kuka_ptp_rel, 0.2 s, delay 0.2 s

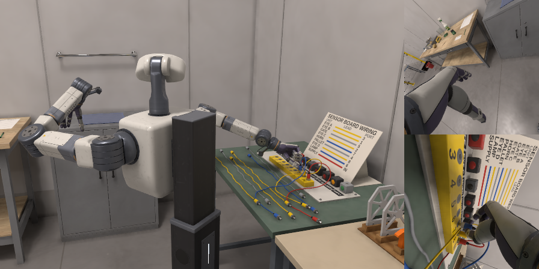R joints 80 59 118 100 -65 -8 -85, -236 -679 70, -77 31 -56, -37 -93 0, 3, tips 15 34 124, 16 60 125, 7 45 63, -10 43 56, -22 42 51. L joints 87 11 -61 89 49 -104 62, 601 -9 279, 0 0 -100, -100 0 0, 96, tips 15 12 123, 21 -106 124, 4 -106 125, -13 -107 122, -28 -104 102. Torso joints 682. Base. Camera -799 889 710, 57 -77 -29, -80 -59 0

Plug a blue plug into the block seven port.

R: PTP_REL {A1 -0.03, A2 -0.04, A3 0.20, A4 -0.05, A5 0.03, A6 0.18, A7 0.03}
R: GRIP(0.0)
